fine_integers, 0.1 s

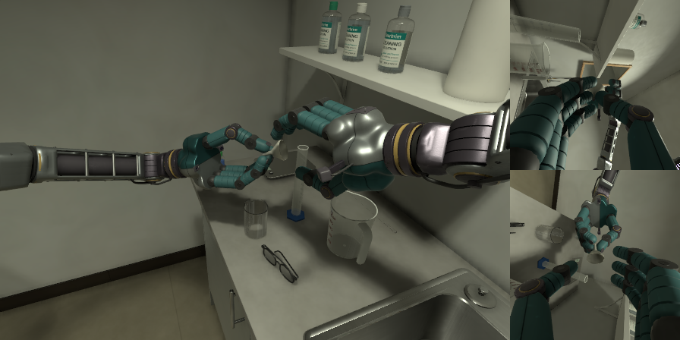R 834 -77 322, 46 80 -39, 11 39 92, 78, tips 0 -55 232, 37 52 234, 0 52 234, -37 52 234. L 863 24 279, 12 -95 29, 8 30 95, 4, tips 0 15 231, 37 -8 233, 0 -17 235, -37 -8 233. Camera 243 -217 627, 79 33 -51, 39 -92 2
83411,-7699,32163,5009,23195,14922,7776,0,-5453,23192,3685,5152,23436,0,5152,23435,-3685,5153,23435,86261,2424,27938,12672,1519,29,377,0,1505,23095,3685,-789,23295,0,-1702,23455,-3685,-804,23289

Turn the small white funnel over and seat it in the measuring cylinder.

83649,-7553,32003,5021,22959,15031,7818,0,-5439,23138,3685,5182,23441,0,5182,23441,-3685,5183,23441,86154,2300,28094,12286,1493,11,0,0,1141,22965,3685,-787,23301,0,-1163,23272,-3685,-778,23276
